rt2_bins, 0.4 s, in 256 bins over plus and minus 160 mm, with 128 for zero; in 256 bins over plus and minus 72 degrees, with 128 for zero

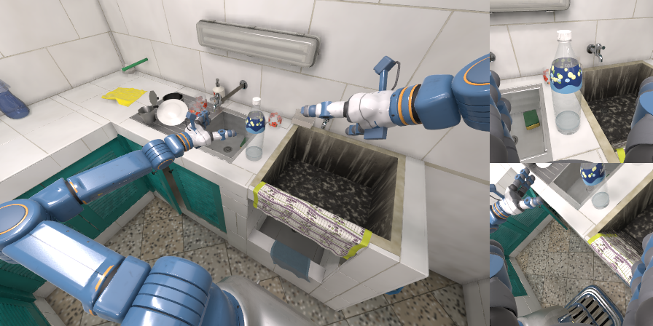R 453 60 1342, 31 74 -60, 67 -61 -41, 115, tips 0 -72 116, 15 70 117, -15 70 117. L 479 412 1176, 96 -27 -1, -27 -96 4, 115, tips 0 72 116, 15 -71 117, -15 -71 117. Camera 49 42 1580, 59 35 -73, 52 -86 0

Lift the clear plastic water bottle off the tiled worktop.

0 136 155 124 119 145 108 0 128 128 128 128 128 128 128 128 128 185 133 80 130 126 119 0 128 128 128 128 128 128 128 128 128
